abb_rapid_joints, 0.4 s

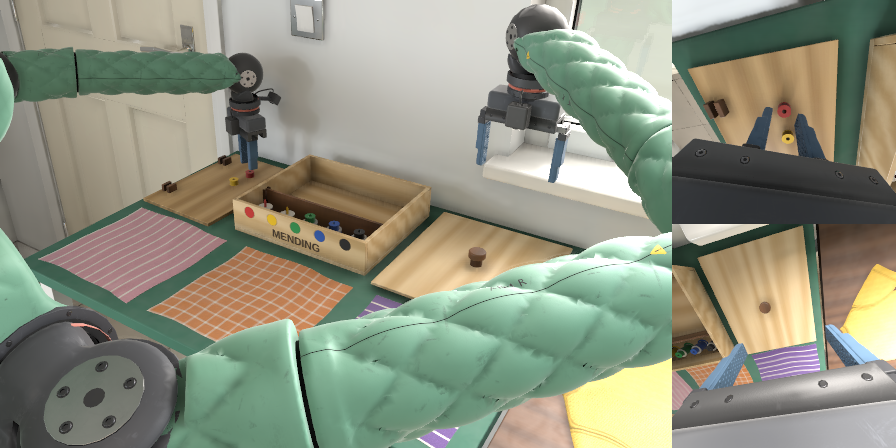R joints 107 49 -93 92 -79 99 -136, 828 -320 233, 0 0 -100, 0 -100 0, 110. L joints 98 44 -103 80 97 -84 10, 916 329 47, 0 0 -100, -42 -91 0, 33. Torso joints 488. Base. Camera -142 -595 671, 73 47 -50, 54 -84 0
T_ROB_R: MoveAbsJ [106.7,48.9,-93.4,92.1,-79.1,98.7,-136.3], vmax, fine, tool0;
T_ROB_R: g_MoveTo 110.0;
T_ROB_L: MoveAbsJ [98.0,44.2,-102.7,80.4,96.8,-83.5,10.2], vmax, fine, tool0;
T_ROB_L: g_MoveTo 32.7;
Set_torso [487.7];
Set_base [0.0,0.0,0.0];

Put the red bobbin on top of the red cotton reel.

T_ROB_L: MoveAbsJ [96.3,44.1,-102.7,80.4,95.7,-82.1,10.4], vmax, fine, tool0;
Set_base [0.1,-0.1,0.0];
